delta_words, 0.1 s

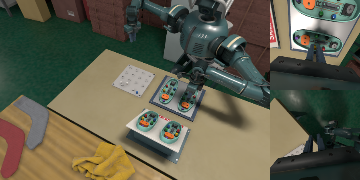R -22 780 1096, 1 100 0, 80 -1 61, 15. L 303 823 635, 0 100 1, 52 0 85, 10. Base. Camera 897, -1 77 63, 100 1 0

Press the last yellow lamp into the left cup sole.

R right 0 tipaway 0 L right 16 down 18 near 9 ccw 2 close 9 B500500500
